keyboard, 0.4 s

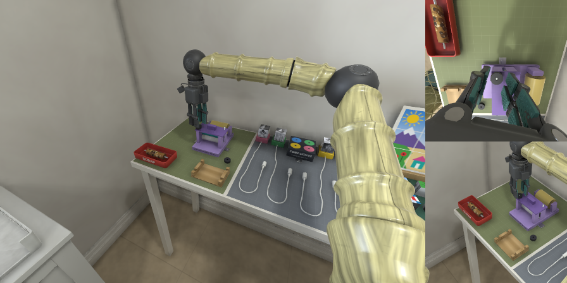R -62 366 706, 0 100 0, 66 0 75, 35. Base. Head -25 34. Camera 497, 0 56 83, 100 0 0

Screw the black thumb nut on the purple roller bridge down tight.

> q45
